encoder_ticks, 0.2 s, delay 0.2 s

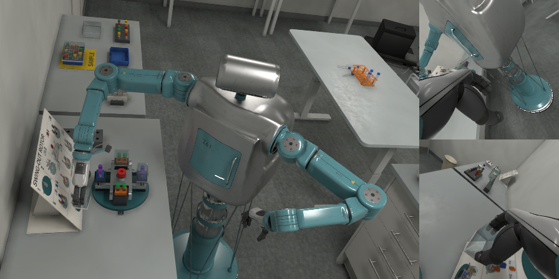R joints 84 64 -96 98 83 -39 1, 513 -290 163, 1 0 -100, 81 58 0, 55, tips 15 12 124, 22 82 125, 4 83 125. L joints 54 89 -63 133 117 -69 -76, 240 275 204, 0 0 -100, 36 93 0, 53, tips 15 -13 124, 21 -81 125, 4 -81 125. Torso joints 405. Base. Camera 1151 488 1329, -68 -35 -64, -58 80 18
3008,2771,952,3168,2991,1604,2055,55,15,12,124,22,82,125,4,83,125,2667,3056,1326,3559,3380,1266,1183,53,15,-13,124,21,-81,125,4,-81,125,405,0,0,2048

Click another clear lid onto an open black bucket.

3016,3011,959,3361,3081,1577,1900,40,18,43,118,21,63,122,4,73,123,2668,3056,1327,3560,3380,1265,1185,53,15,-12,124,22,-81,125,4,-82,125,405,0,0,2048
